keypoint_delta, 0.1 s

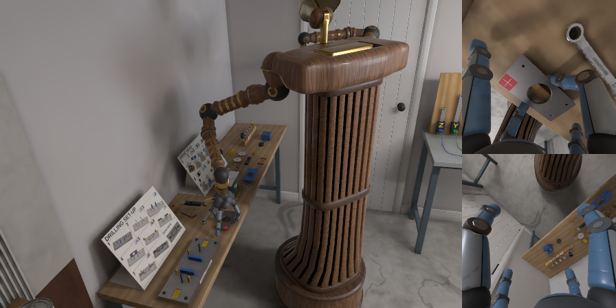R 434 664 2239, 1 100 0, -94 1 33, 195, tips 0 -110 179, 109 0 179, 0 109 179, -109 0 179. L -127 1175 1497, 0 100 1, -94 0 33, 71, tips 0 46 178, 131 0 170, 0 -45 178, -132 0 169. Base. Camera 1195, -4 46 89, 100 8 0

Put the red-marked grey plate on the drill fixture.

R500500500 L500500500514499495486499505t500486495i499500501m500522492r501500501 B500500500
